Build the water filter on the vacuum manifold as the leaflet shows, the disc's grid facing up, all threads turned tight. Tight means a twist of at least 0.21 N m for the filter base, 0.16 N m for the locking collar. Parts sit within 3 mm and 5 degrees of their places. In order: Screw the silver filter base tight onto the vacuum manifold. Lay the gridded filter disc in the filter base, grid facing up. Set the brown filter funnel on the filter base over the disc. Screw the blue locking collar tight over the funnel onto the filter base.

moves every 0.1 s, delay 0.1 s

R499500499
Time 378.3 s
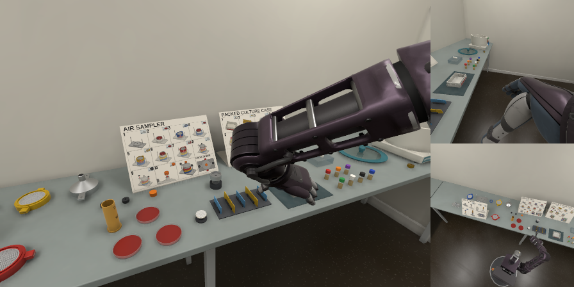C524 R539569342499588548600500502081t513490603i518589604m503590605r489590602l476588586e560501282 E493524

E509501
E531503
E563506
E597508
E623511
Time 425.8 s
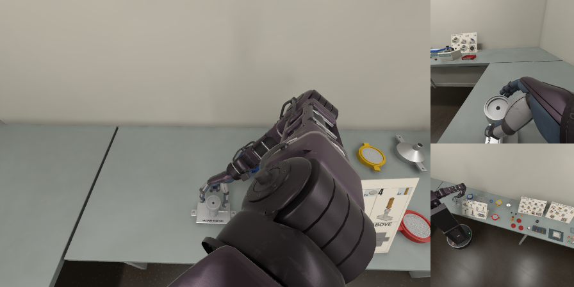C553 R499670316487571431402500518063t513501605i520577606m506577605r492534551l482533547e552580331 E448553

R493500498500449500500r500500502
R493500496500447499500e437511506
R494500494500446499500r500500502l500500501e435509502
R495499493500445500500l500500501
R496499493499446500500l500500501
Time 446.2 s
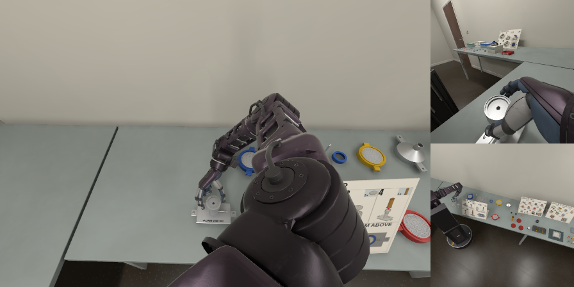C553 R499671316529570435409500459062t513502605i520577605m505576606r492534553l482533549e536585334 E448553

R495499494500445500500
R496499493500446500500
R497500492500446500500r500500501
R499500491499446500500
R500499491499445500500
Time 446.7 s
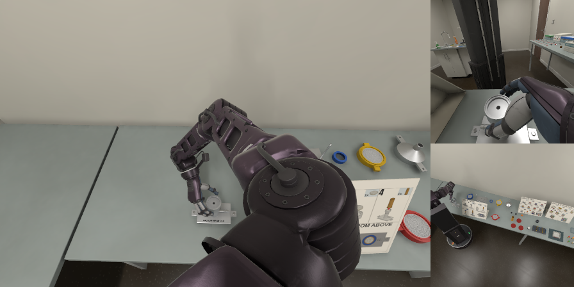C553 R499671316570570488483501401062t513502605i520577605m505576606r492534555l482533550e507587332 E448553

R501499491499448500500
R502500492499452500500e467494488
R503500493499459500500
R503499495499468500500
R502500496500478500500
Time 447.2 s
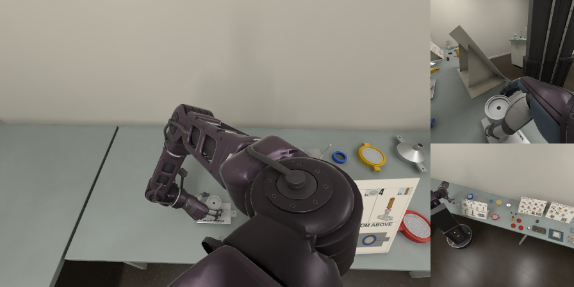C553 R500670315555570545563500422062t513502605i520577605m505576606r492534556l482533550e488585327 E448553

R502500497500486500500
R501500498500493500500
hold
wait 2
Rt500505500i500495500m500495500
hold
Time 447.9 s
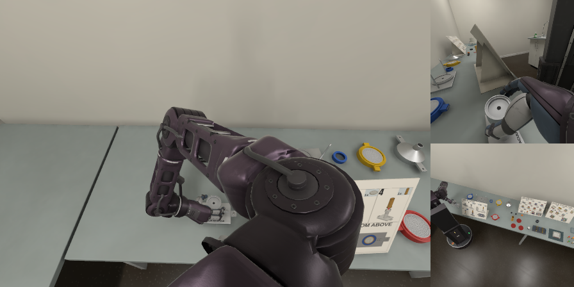C553 R500671315546570554576500435062t513502605i520577605m505576606r492534556l482533550e484584324 E448553

hold
Rt500504500i500495500m500495500
Rt499504500m500495500
Rt499504500i500495500m500495500
Rt499500500i501500500m500499499
Rt501508500i500497500m500496499r500500499l500500499
Rt501517498i499493499m500492498r500500497l500500498
Rt502522497i499490499m500489498
R500499499500503500500i499490499l500500498
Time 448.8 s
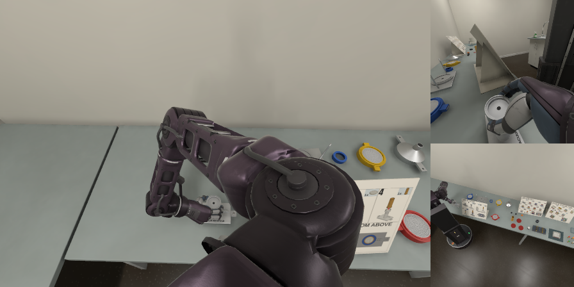C553 R500671315546570554576500435047t513509605i520569605m505569605r492534554l482533549e485584324 E448553

R499499499500509500500t501522496i499488499m500487497r500500498l500500498
R499499499500517500500r500500498
R498499500500525500500r500500498l501500498
R498500501500534500500t502522496r500500498
R497500503500542500500
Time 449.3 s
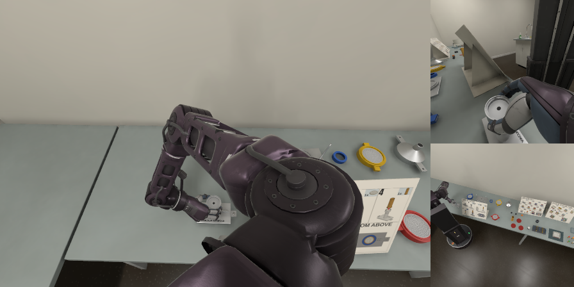C553 R500671315557570542559500420046t512509605i520567606m505568605r492534551l482533546e488585326 E448553

R498499504500549500500t502523496i499490498m499489497r500500498l500500498
R499499504500552500500
R500500504500553500500
R501500504501553500500
R502500504501554500500r499501499l500501499
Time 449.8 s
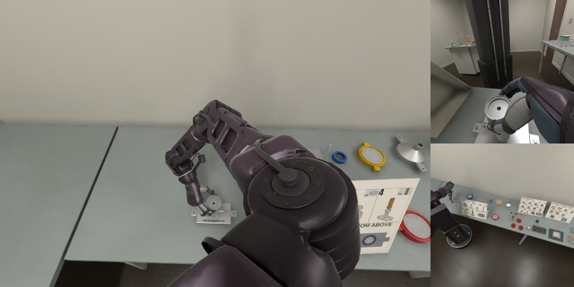C553 R499671315569570483477499403045t513509605i520567605m505567605r492534549l482533544e506587332 E448553

R504500503500554500500
R504500503500554500500
R505500502500554500500
R505499500500552500500e556487495
R505499499500550500500m500489498r500501499l500501499
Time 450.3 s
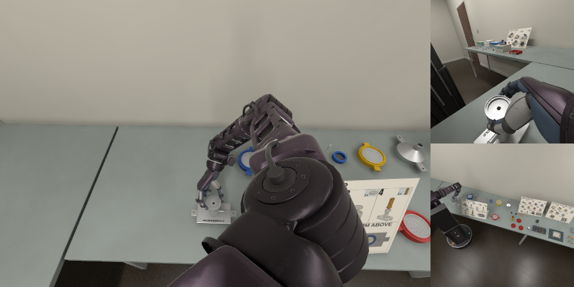C553 R499671316531570436410500457045t513509605i520567605m505567605r491534548l482534543e535585334 E448553

R505500499500545500500
R504500498500537500500
R503500498500528499500
R502500498500519499500
R501500498500510500500
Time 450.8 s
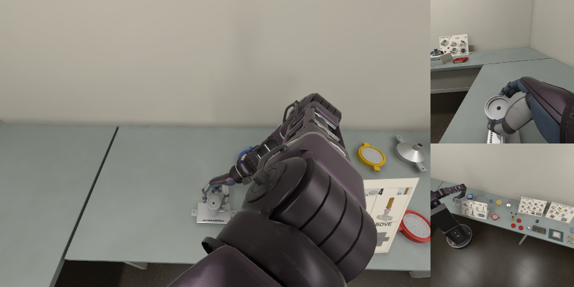C553 R500671317473570434408501539046t513510605i520568605m505568605r492535547l482535542e556581329 E448553

R501500498500504500500
hold
hold
R500500498500498500500t501517497i499491499m500491498r500501500
R500499498500497500500t500506500i500497500m500497500
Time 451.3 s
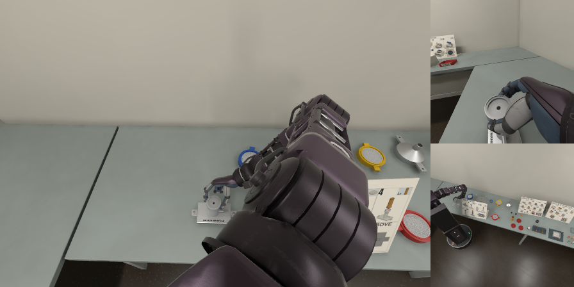C553 R500671316466570437412501548046t513510605i520568605m505568606r492535547l482535542e559580328 E448553

R500499498500497500500t500499500i500501500m500501500r500499500
R499500498500496500500t500497500i500503500m500503500r500499500
R499500498500492501500t500495500i500505500m500505500
R497500498500486501500t499492500i500508500m500508500r500499502l500499503
R495499498500477500500t499494500i500506500m500505500r500499505
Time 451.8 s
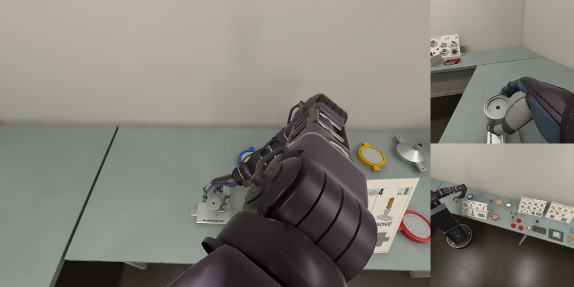C553 R500671316470570435409501542052t513507605i520572605m506572606r492535547l482535542e557580328 E448553

R494499498500469500500t500497500i500502500r500499504l501498505
R494500498500459500500r500501504l500499502
R493500498500452500500t500501500r500500504l501498503
R493500498500447500500
R493499496500445500500
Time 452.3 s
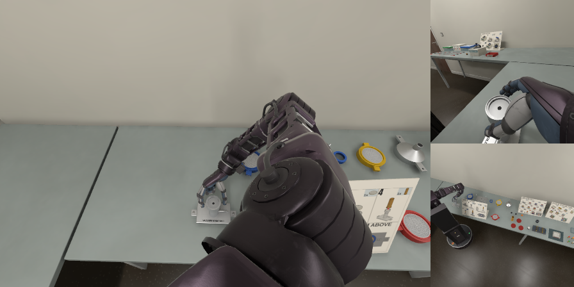C553 R499671316512570430401499483063t513501605i520577605m506577606r492534553l482533547e541584333 E448553

R494499494500443500500r500500501l500500501e434507500
R495499493500443500500r500500501
R496499493500443500500
R498499492500444500500l500501501
R499499492500446500500
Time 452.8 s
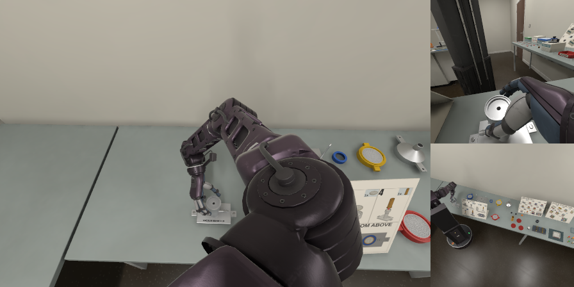C553 R499671315565570472461500408062t513502605i520576605m506577606r492534555l482532549e510587333 E448553

R500500492499449500500
R501500492499457500500
R501499493499466500500
R502499495500476500500
R501500497500484500500
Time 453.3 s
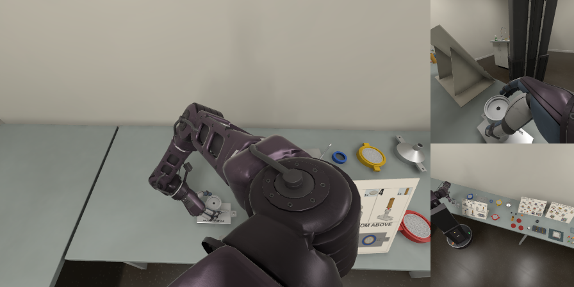C553 R500671315565570529542500409062t513502605i520576605m506577606r492534555l482533550e493586328 E448553

R501500497500492500500
hold
hold
hold
Rt500504500i500495500m500495499
hold
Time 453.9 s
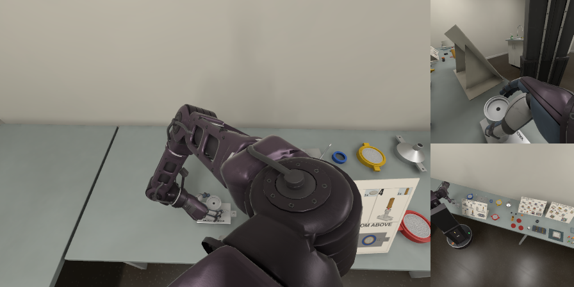C553 R500671314559570539555500417062t513502605i520576605m506577606r492534555l482533550e490586327 E448553

Ri500495500m500495500
Rt500504500i500495500m500495500
Ri500495500m500495500
Rt500500499i500495500m500495500
Rt500498500i500495500m500495500
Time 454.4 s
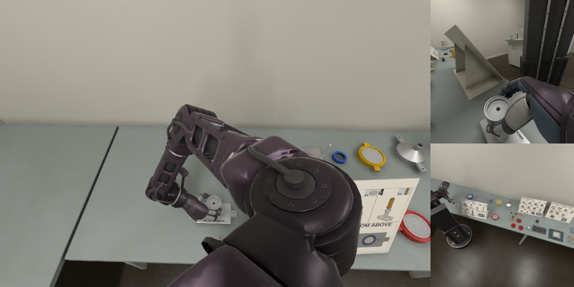C553 R500671314559570539555500417049t513506605i520568605m506568605r492534555l482533550e490586327 E448553

Rt500503500i500498500m500499500
Rt500513500i499495500m499495499r500500498l500500499
Rt501521498i499492499m499492498l500500498
R499500500500503500500t501522497i499490498m499490497r500500497l501500498
R499500500500508500500t501522497i499488498m500488497l501500498
R499499500500514500500i499487498r500500498l501500498
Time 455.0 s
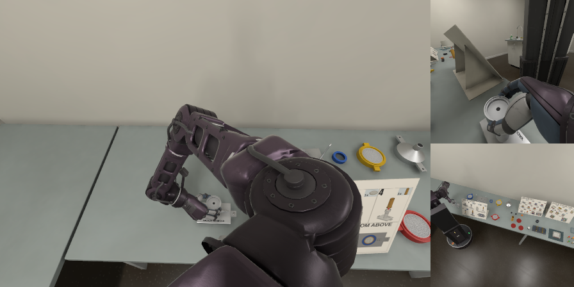C553 R500671314560570538554500416046t512508605i520566605m505567605r492534553l482533548e490586327 E448553

R499499501500522500500r500500498l500500498
R498500502500530500500i499488498r500500498l500500498
R498500503500538500500
R499500504500544500500r500500498l500500498
R500500504500548500500
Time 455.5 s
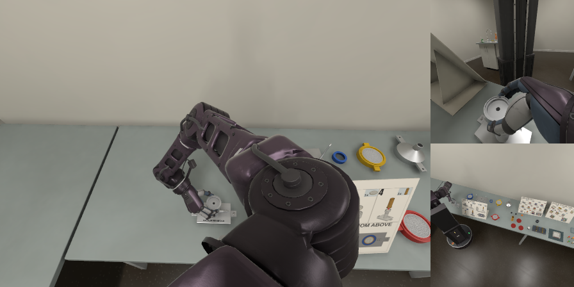C553 R499671315571570508512500401045t512508605i520566605m505566605r492533550l482533546e498587330 E448553

R501500504500549500500
R502500504500550500500r500501499l500501499e543498508
R503500504500550500500
R504500503500550500500
R505500502500550500500r499501499l500501499
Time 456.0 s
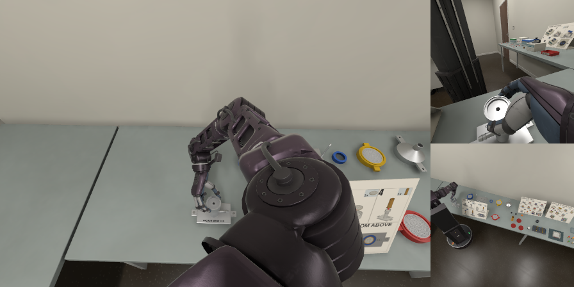C553 R499671316551570450430500428045t513508605i520565605m506566605r492534548l482534544e520587334 E448553

R506500501500550500500
R506500500500549500500
R506500499500546500500
R505500498500540500500
R504500497500532500500r500501499
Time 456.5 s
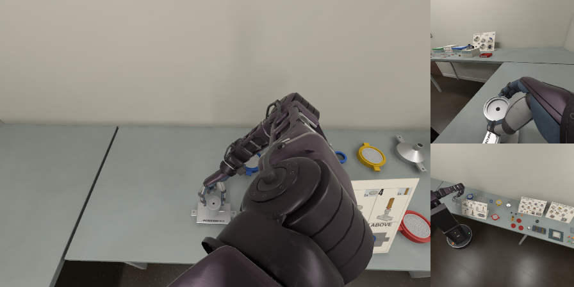C553 R499671316499570429400500501045t513508605i520566605m506566605r491535547l482535543e548583331 E448553

R503500497500524500500
R503500497500516500500
R502500497500510500500
hold
hold
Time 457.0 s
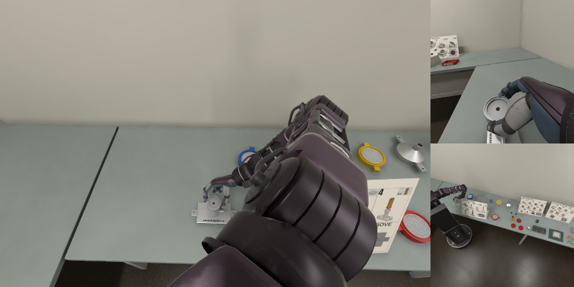C553 R500671317467570437412500547045t513508605i520566605m506566605r491536547l482535543e559581327 E448553

hold
R500500498499498500500t500511499i500494499m500494499
R500500498500497500500t499500500i500499500m500499500
R500500498500497500500t500498500i500502500m500502500
R500500497500497500500t500496500i500504500m500504500
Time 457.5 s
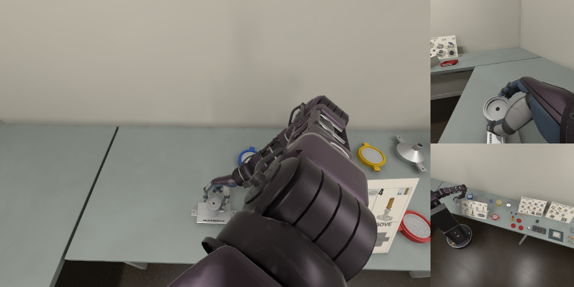C553 R500671317467570437412500547047t513507605i520566605m506566605r491536547l482535543e558581327 E448553

R499500497500493500500t500492500i500510500m500510500r500500501l500500501
R498499497500489500500t500495500i499510500m500510500r500498505l501498502
R496499498500482500500t500499500i499506500m499507500r500499504l500498504
R495500499500475500500i500501500m499501500l500499503
R494500500500467500500r500500502l500500502
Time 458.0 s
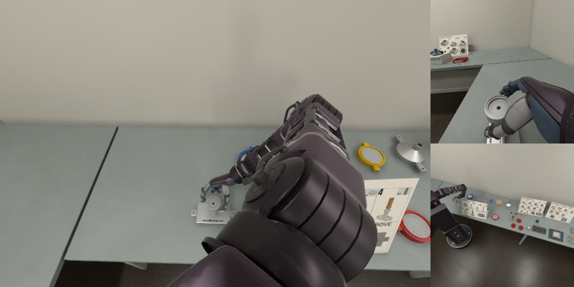C553 R500671316478570432405500531064t513501605i520577605m506578605r492534550l482533545e554581329 E448553

R494500499500461500500m500499500l500500501
R494500498500455500500r500500502l500500501e450509510
R494499497500452500500l500500501
R494499497501455500500r500500502l501500501
R496499496501459500500l501500501
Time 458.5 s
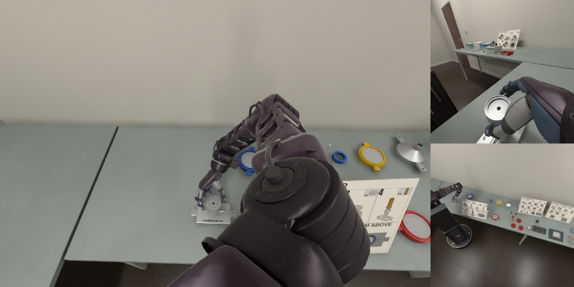C553 R499671316527570434408499461062t513502605i520577606m505577605r492534553l481533547e533586334 E448553

R497499496500465500500r500500502l500500501
R498499496500471500500l500500501
R498500496500480500500l500500501
R499500497500488500500r500499501
R500499498500494500500l500500501
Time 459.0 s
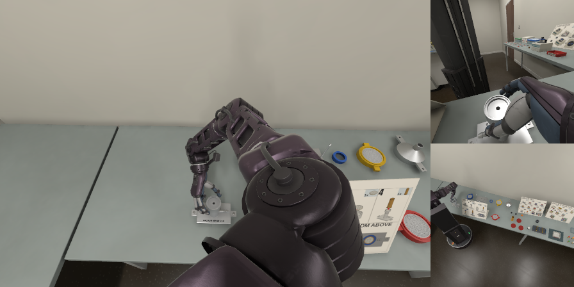C553 R499671316558571460444500417062t513502605i520577606m505577605r492534555l482533549e515588333 E448553

hold
hold
hold
Rt500504500i500496500m500495500
hold
Rt500504500i500496500m500495500
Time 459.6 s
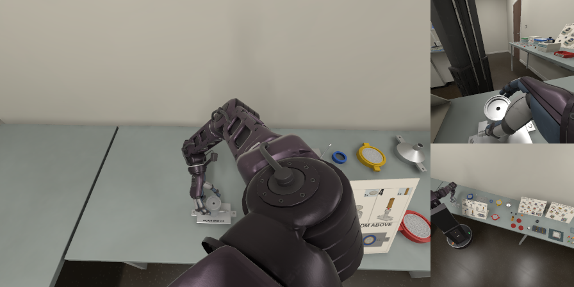C553 R499671316561571463449499414058t513504605i520575606m505574605r492533556l482533550e514588333 E448553

Rt500504500i500496500m500495500
Rt500504500i500496500m500495500
Ri500496500m500495500
Rt500499500i500495500m500495500
Ri500495500m500500499
Ri500500499m500499500
R500500499t500512499i499497499m500495498r500500499l501500499
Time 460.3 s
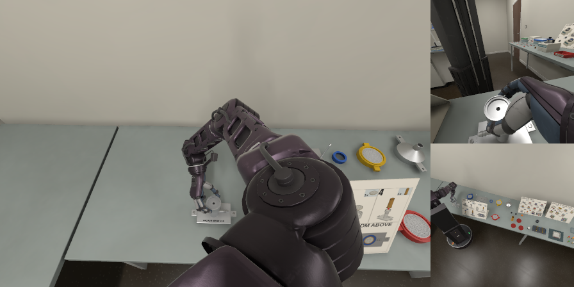C553 R499671315560571463449499414049t513506605i520568606m505568606r492533556l482533550e514588333 E448553

Rt501522498i499491499m500489498r500500497l501500498
Rt502529495i499486498m500486496
R500499499500503500500t502527495l501500498
R500499500500508500500t502528494i499485498m500485496r500500498l500500498
R500499500500515500500r500500498
R501500501500521500500r500500498l500500498
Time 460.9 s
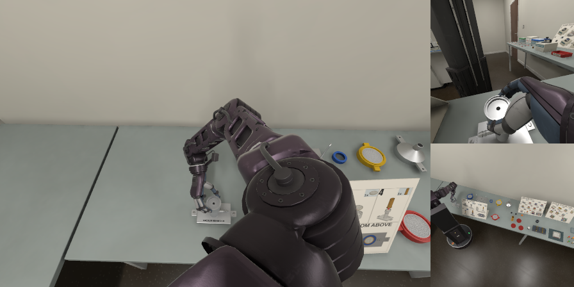C553 R499671315559571462446500416045t513509605i520566605m505567605r492533553l483533547e515588333 E448553

R502500501500524500500
R502499501500523500500r500500498l500501498
R502499501500522500500
R502500500500521500500
R502500500500520500500r500501498l500501498
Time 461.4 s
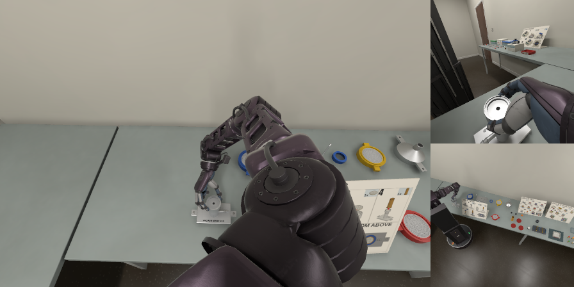C553 R499671316539570441417500445045t513509605i520566606m506566605r492533550l482534544e527587334 E448553

R502499500500520500500
R502499500500520500500
R502500500500521500500
R502500500500521500500t505528494i498486497r500501499
R502500500500521501500
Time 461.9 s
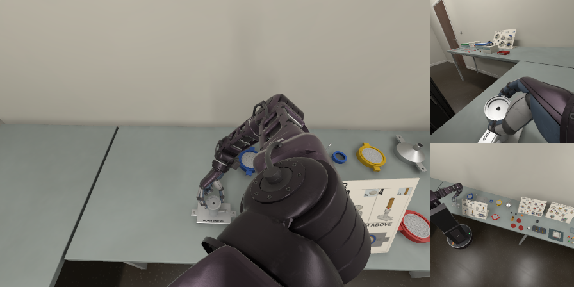C553 R499671316516570431402500478045t511509604i521566606m506567605r492534548l482535543e539585333 E448553

R502500500500519501500
R502500500500516500500
R501500500500511500500t507527495m498483495r499501500
hold
Rt510526495
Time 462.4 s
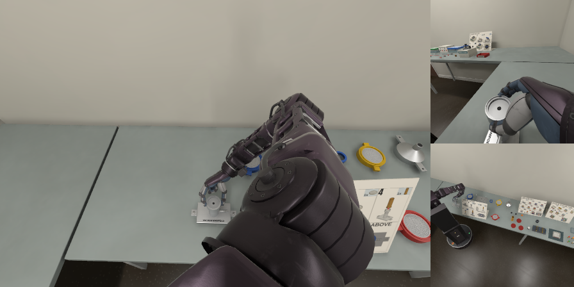C553 R500671316496570429400500506045t509510604i521566606m507568606r492535547l482535543e548583332 E448553

hold
hold
hold
R500500500501504500500t511527495
R500500501501507500500
R501500501500509500500
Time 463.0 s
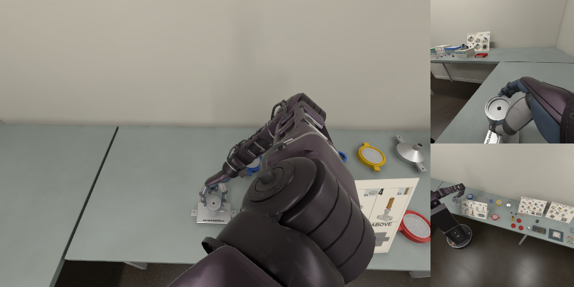C553 R500671316494571430400500509045t510510604i521566606m506568606r491536547l482535543e549583331 E448553

R501500501500509500500
hold
Rt511527494i497484497m499484495
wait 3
R500499498500503500500t506514499i499492499m499492498
Rt499500500i501500500m500499500
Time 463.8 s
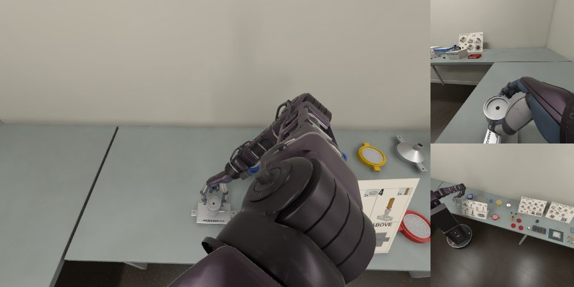C553 R500671316488571431401500517045t511510604i520567606m505567606r491536547l482535543e551582330 E448553

R500500498500503500500t500498500i500502500m500502500
Rt501496500i500504500m500504500
Rt502491500i499510500m500510500r500500501l500500501
R499498500500501500500t502490500i499512500m500512499r500499504l500498504
R500493505t501493500i500507499m500508499r500499503l500499503
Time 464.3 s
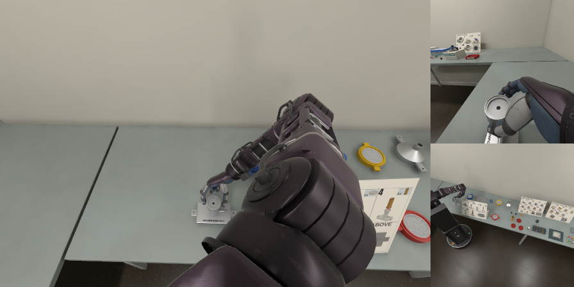C553 R500671316486571431402500520052t511506604i520571606m505571606r491536547l482535543e552582330 E448553

R501486511t501498500m500503499r500499505l501499505
R502481514r500499504
R503480516m500499500r500499504l501499503
R503484513r500500502
R502490508l500500501
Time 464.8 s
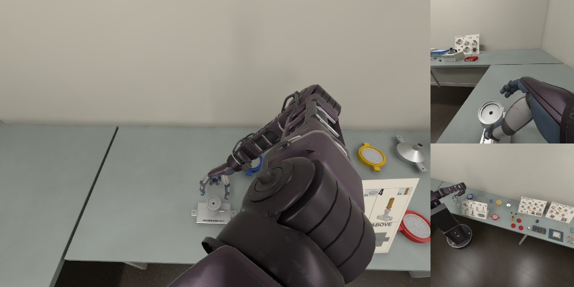C553 R501664322485571431402500521069t513499604i520579605m505580605r491534554l482533549e554576331 E448553

R500494503
hold
hold
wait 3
R499500500
hold
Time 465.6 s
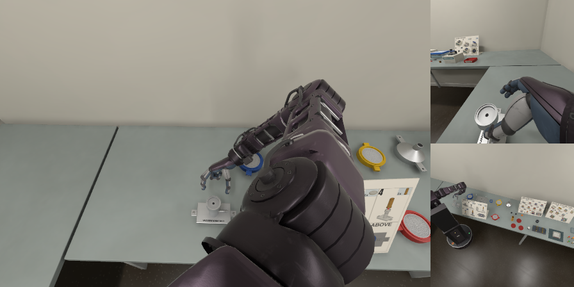C553 R501661325485571431402500520068t513499604i520579605m505579605r491534555l482533550e555574332 E448553

hold
R499500499
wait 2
Rt500499500i499502501m500495500
Rt500496500i497505500m499478493
Rt500493500i494507500m499462475
Rt500492499i494507499m500465462
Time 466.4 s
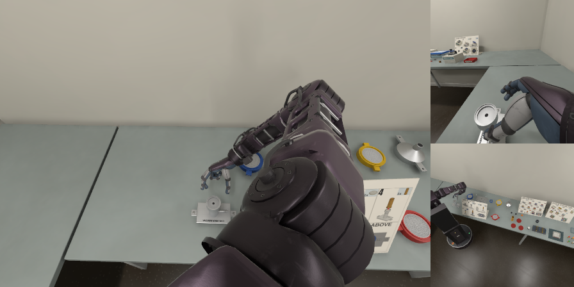C553 R501662325485571431402500520065t513496604i518583605m504565601r491534555l482533550e555574332 E448553

Rm500481466
Rm501494485
Rm501498494
Rm501500497
R499498500t500505501i499495501m500500497
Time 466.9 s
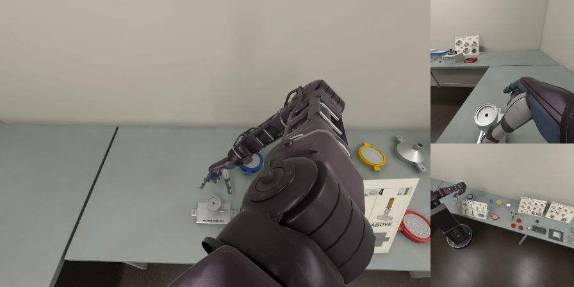C553 R501662325485571431402500520060t513489603i513587604m505536564r491534555l482533550e555574332 E448553

R500491503t500512501i499488501
R501482507t500513501i500489500
R502472512t500507502i500497501
R503464515t500503500i500501499
R503457517t500506500i500495500
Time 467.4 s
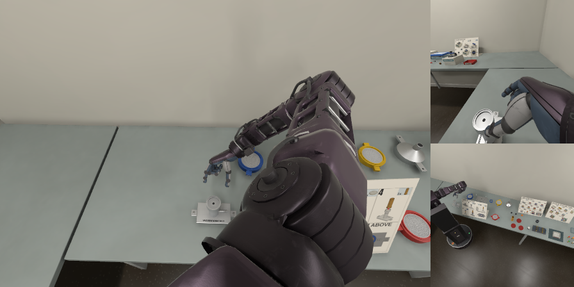C553 R502653329486571431402500521043t513501606i513578607m505536562r491534555l482533550e557569332 E448553

R503453519t501517499i501482499m500500498r500500498l500500498
R504453520t500499499i500501499m500500501r500500501l501500500
R504452521t500503499i500497499m501500500r500500501
R503453520t499492499i499508499m500500501l500500501
R503455519
